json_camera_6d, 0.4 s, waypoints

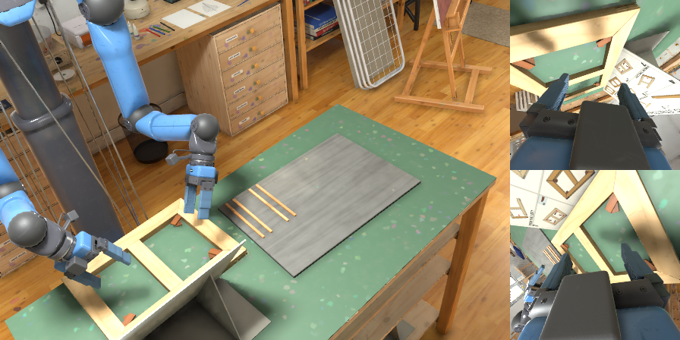R -344 239 1169, 61 51 61, -76 60 26, 94. L -156 110 1296, -11 99 2, 46 7 -88, 94. Base. Camera 1028, -11 -75 -65
{"right": {"position": [-0.344, 0.239, 1.169], "rotation": [0.230, 0.618, -0.752, -0.761, 0.595, 0.257], "gripper": 0.094}, "left": {"position": [-0.156, 0.110, 1.296], "rotation": [0.880, 0.090, 0.467, 0.463, 0.068, -0.884], "gripper": 0.094}, "base": [0.000, 0.000, 0.000]}

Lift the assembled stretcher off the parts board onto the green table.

{"done": true}
